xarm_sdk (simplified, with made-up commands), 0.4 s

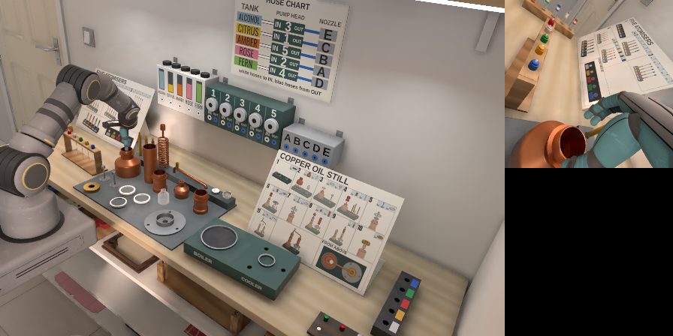R 557 270 896, 0 0 -100, 58 82 0, 57, tips 13 5 105, 20 75 105, 5 75 105. Base. Camera -276 -867 1590, 73 48 -49, 59 -81 9
arm.set_servo_cartesian([557.4, 269.6, 895.5, -180.0, 0.1, 144.8])
arm.set_gripper_position(606)
arm.move_thumb(12.7, 4.5, 104.7)
arm.move_index(19.7, 74.6, 105.4)
arm.move_middle(5.4, 74.6, 105.2)
base.move(0.0, 0.0, 0.0)

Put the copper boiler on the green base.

arm.set_servo_cartesian([558.6, 268.5, 895.3, -180.1, 0.1, 144.7])
arm.set_gripper_position(611)
arm.move_thumb(12.8, 5.0, 104.6)
arm.move_index(19.7, 74.8, 105.3)
arm.move_middle(5.4, 74.0, 105.3)
